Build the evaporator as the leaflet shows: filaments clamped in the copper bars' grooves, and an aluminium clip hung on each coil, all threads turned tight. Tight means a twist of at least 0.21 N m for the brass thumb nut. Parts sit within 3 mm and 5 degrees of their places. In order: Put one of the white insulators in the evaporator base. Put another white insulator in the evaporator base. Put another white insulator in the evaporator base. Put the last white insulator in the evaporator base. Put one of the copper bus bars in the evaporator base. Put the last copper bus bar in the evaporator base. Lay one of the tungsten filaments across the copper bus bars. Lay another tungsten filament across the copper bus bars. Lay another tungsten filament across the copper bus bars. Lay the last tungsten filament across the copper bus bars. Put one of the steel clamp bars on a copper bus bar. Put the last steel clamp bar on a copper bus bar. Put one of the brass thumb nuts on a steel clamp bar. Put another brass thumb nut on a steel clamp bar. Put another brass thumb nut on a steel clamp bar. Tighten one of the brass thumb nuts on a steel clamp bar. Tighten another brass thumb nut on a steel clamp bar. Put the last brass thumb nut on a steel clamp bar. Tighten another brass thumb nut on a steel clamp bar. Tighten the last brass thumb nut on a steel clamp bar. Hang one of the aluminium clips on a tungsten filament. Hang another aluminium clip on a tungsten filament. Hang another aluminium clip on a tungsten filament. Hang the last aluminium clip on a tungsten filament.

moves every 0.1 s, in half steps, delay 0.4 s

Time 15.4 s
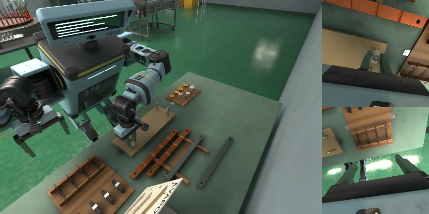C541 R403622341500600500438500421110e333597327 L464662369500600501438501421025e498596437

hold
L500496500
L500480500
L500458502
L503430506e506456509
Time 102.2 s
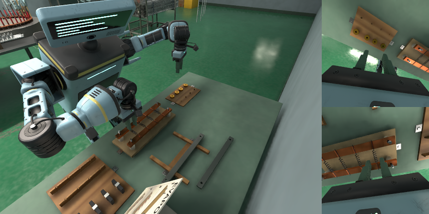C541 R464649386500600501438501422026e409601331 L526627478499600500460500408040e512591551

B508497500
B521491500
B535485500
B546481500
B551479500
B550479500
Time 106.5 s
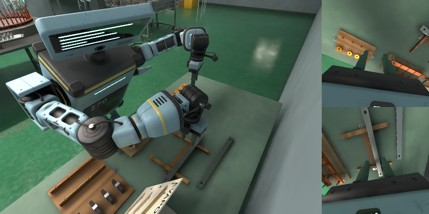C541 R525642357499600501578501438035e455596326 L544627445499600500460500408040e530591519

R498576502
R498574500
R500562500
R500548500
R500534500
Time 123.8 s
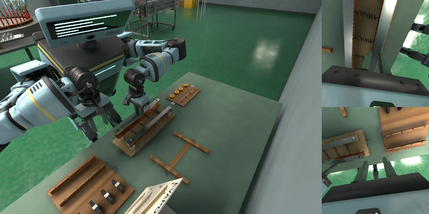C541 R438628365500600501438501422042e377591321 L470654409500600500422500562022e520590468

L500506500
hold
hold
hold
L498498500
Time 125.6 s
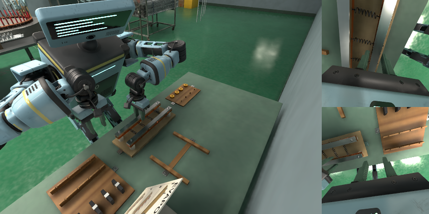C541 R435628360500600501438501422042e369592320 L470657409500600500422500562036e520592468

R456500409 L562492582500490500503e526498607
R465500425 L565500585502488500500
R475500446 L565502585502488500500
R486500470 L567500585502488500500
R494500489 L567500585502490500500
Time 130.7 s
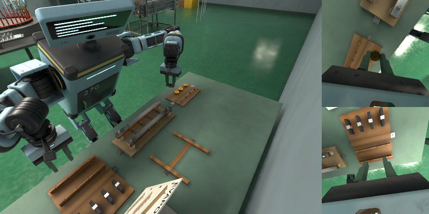C541 R418628324499600501438500422042e345597323 L511643459500600500408499540028e519593539

L446502400e504486379
L448502400e494484383
L448500400e484486383
L449500402
L446500400
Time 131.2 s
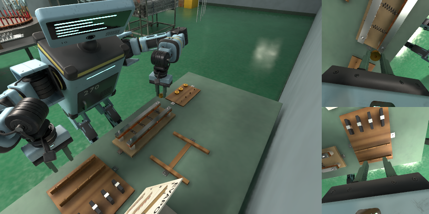C541 R418628324499600501438500422042e345596323 L496643430500600501408499540028e527586500

L449502402
L449502402e454498397
L449500402e449500404
L448500400e441504405
L449502402e436508410
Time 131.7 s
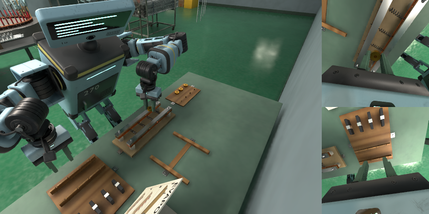C541 R418628324499600501438500422042e345597323 L482643403500600501408500540028e520584470

L454504409e434508419
L458504416e436508433
L470518440e452514452
L482526461
L494520481
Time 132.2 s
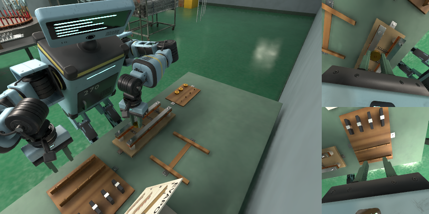C541 R418628324500600501438500422042e345596323 L468643376500600501408500540028e504585445

R502498500 L499508494
hold
L502500502
hold
hold
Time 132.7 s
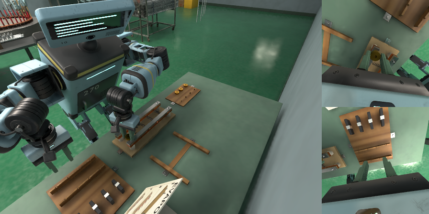C541 R418628324499600501438500422042e345596323 L463648367500600500408500540028e496589437

hold
L500502502
L503504504
L505508505
L505508507
L503508507
L503508506
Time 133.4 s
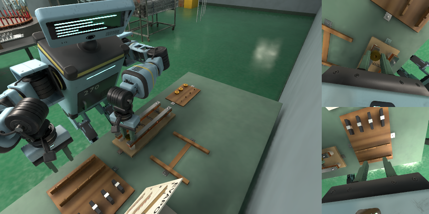C541 R418628324500600501438500422042e345596323 L463648367500600500408500540028e496589437

L503510504
L500510502
L500510502
L500510502
L500510500
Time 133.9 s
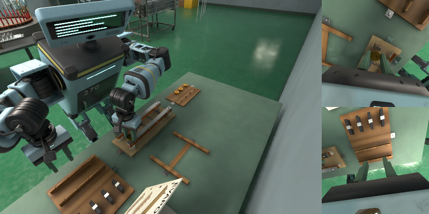C541 R418628324500600501438500422042e345596323 L464651369500600500408500540028e498590439

L500510500
L500500500
hold
hold
hold
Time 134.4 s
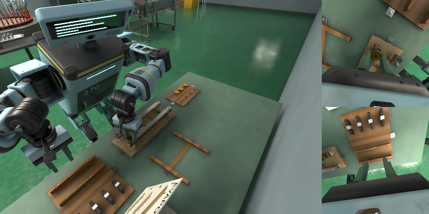C541 R418628324500600501438500422042e345596323 L464653369500600500408500540028e498591439

hold
hold
L500500500500500500514
L500500498
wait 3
L503490506
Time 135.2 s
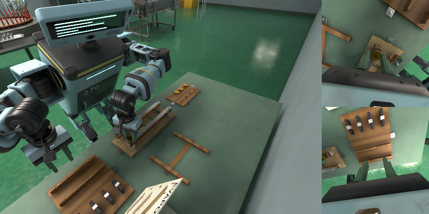C541 R418628324499600501438500422042e345596323 L464653369500600500408500540041e498591439

L509474513
L521472535
L535482565
L547490585e564486571
L552496594e565486585
L553500596e560490588
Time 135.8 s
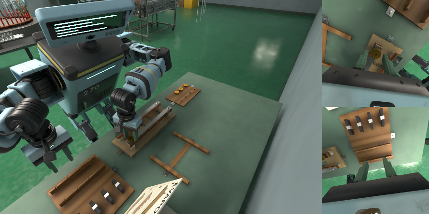C541 R418628323500600501438500422042e345596322 L465650370500600500408500540041e499590440

L550500594
L550500594
L550500594
L552502594e534496602
L552502592
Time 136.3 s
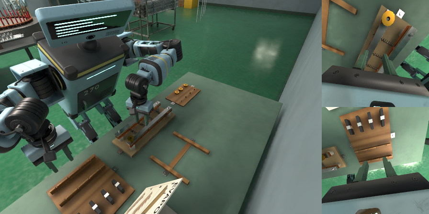C541 R418628324500600501438500422042e345597323 L478648394500600500408500540041e518587464

L552500594
L550500594
L550500594
L550500594e497508613
Re498498500 L550500592e486504610
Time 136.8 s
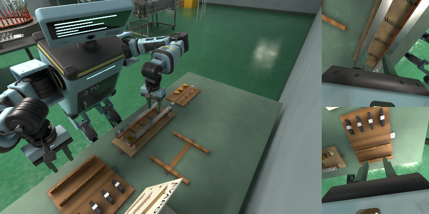C541 R418628324500600501438500422042e345596323 L491648417500600500408500540041e526587486

L552500592
L552502594
L552498592
L550502592502498500500
L550504594
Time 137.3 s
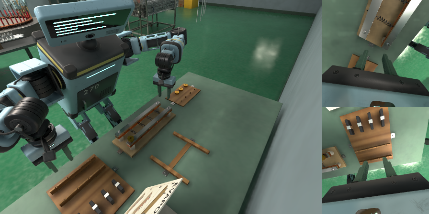C541 R418628324499600501438500422042e345596323 L506648445499600500408499540041e525591523

L547522585
L540546574
L528556550
L515554524
L505538507
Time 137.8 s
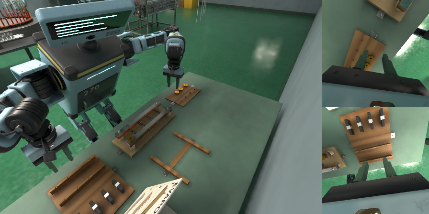C541 R418628324500600501438500422042e345596323 L520649470499600500408499539041e513597549

L500518502
L500504500
hold
hold
hold
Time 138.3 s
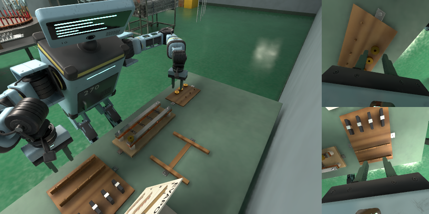C541 R418628324499600501438500422042e345596323 L525661479499600501408499539041e509600555

hold
L500510498
L500522498
L502530500
L502532500
L500526500
L500518500
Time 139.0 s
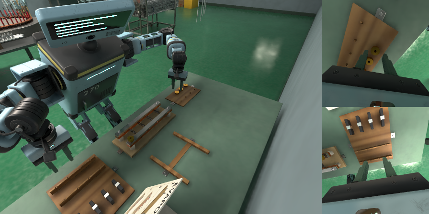C541 R418628324500600501438500422042e345596323 L524663479499600500408499539041e510601554

Le504492497
L500502500
L500498498500500498500
L500500500500502498483
L500500500
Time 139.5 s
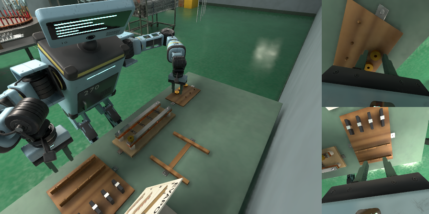C541 R418628324499600501438500422042e345596323 L525670479499600501408499539041e510601554

L500500500500500500500
hold
hold
hold
L500482500
